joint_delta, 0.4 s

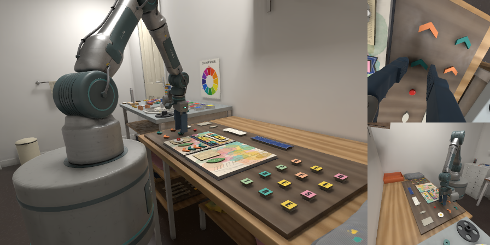R joints -50 35 113 18 28 17, 340 425 50, -5 16 -99, -29 94 17, 46. Torso joints 136. Camera 186 -606 319, 17 96 -23, 98 -19 -7

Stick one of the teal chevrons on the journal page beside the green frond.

R501519501516478477500
